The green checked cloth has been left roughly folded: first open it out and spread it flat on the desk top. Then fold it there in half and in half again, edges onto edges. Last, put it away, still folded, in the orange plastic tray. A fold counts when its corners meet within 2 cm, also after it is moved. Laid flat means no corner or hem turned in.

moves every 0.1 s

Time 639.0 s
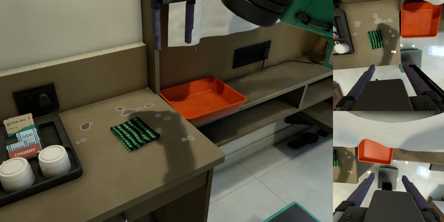C534 R566566496501600500585500553080e640518492 L501567424500600500585500552080e531520357

R502499499 L502499499
R502501499 L502501499
R501504500e499506500 L502505499e499506501
R501510500e499511499 L502509499e499511501
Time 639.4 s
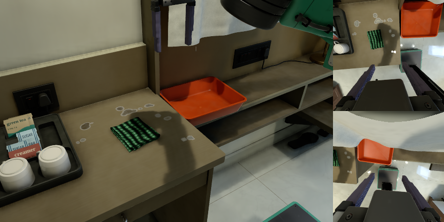C534 R566568496501600500585500553080e640519492 L501569424500600500585500552080e531521357

R501515500e499516499 L501514499e500516501
R502519500e499520500 L501519499e500519501
R502523499e500522501 L502523499e500522500
R502524499e500522501 L502523499e499522500
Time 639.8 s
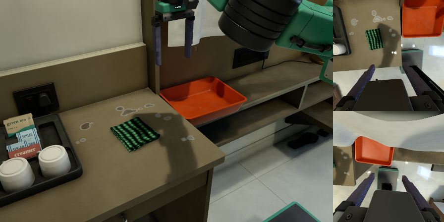C534 R566578496501600500585499553080e640527492 L501578424500600500585500552080e531529357

R501521500e499521500 L502520500e499520500
R501517500e499519499 L501517500e500519501
R502518499e499520499 L501519499e500521501
R502520499e499522500 L502521499e500522500
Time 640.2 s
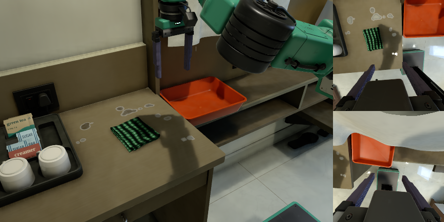C534 R566587496501600500585499553080e640536492 L501588424500600500585500552080e531537357

R501519500e499521500 L502519499e499521500
R501518500e499519500 L501517499e499519501
R502517499e499518500 L501517499e500518501
R502517499e499519499 L502517499e500519501
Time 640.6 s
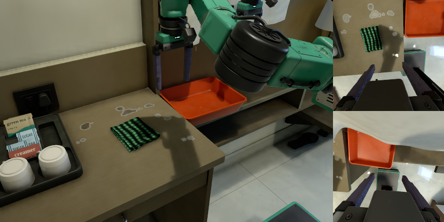C534 R566595496501600500585499553080e640545493 L501596424500600500585500552080e531546357

R501519500e499520499 L502518499e500521501
R501520500e499521500 L501520499e499522501
R501518500e499520500 L501519499e499520501
R502518499e499519500 L502518499e500519501
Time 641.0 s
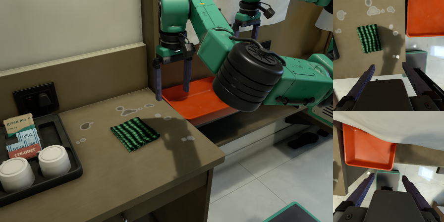C534 R566604496501600500585499553080e640554492 L501605424500600500585500552080e531555356

R502519499e499520500 L502518499e500520501
R502519500e499521500 L502519500e499521501
R501518500e499520499 L501518500e499520501
R501519500e499520499 L501518499e500520501
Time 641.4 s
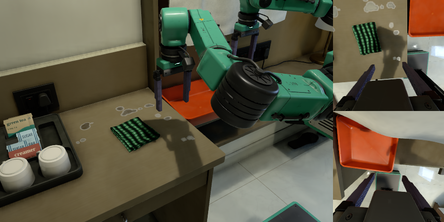C534 R566612496501600500585500553080e640562492 L501613424500600500585500552080e531563357

R501520499e499521499 L501520499e500521500
R501519499e499521500 L502519499e500521501
R501515500e499519499 L502515499e499519501
R502510500e499514499 L501509499e500515501
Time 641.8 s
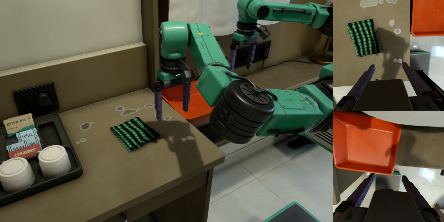C534 R566620496501600500585500552080e640571492 L501621424500600500585500552080e531572357

R502504499e499507499 L501504499e500508501
L502501499
hold
hold
hold
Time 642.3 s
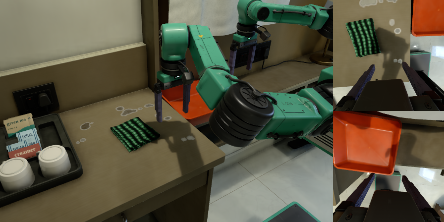C534 R566621496501600500585499553080e640573492 L501622424500600500585500552080e531574357

R501500500
L499499499501501500500
L495500498501503500500
L490500496502507500500e498510498
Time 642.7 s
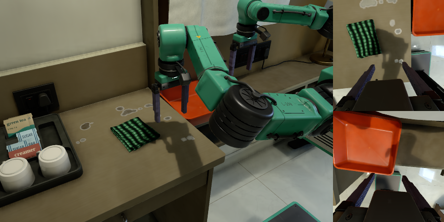C534 R566621496501600500585499553080e640573492 L499622424501600501587499549080e531575357

L486502494504511499500e497515497
L482503493505514499500e496518498
L480506493505517499500e495521500
L479509494504521500500e493522504
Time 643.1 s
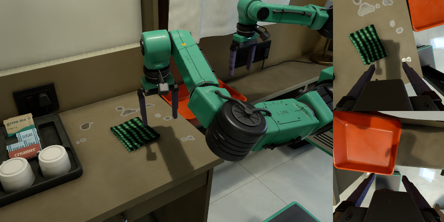C534 R566621496501600500585499553080e640573492 L491624421504600508596494527080e529582356

L479511496504525501500e491523507
L480512500504528501500
L481512504503530502500
Re498500499 L483511507501532503500e490517521
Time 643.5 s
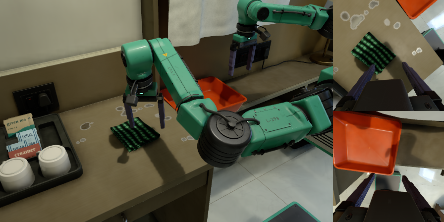C534 R566621496501600500585499553080e640573492 L481630421508599511599494484080e526591360

L485507510500533504500e489512524
Re499499499 L486502512499533505500e491506525
L488499512498531505500e492502524
Re500500499 L489494510498528506500e494498522
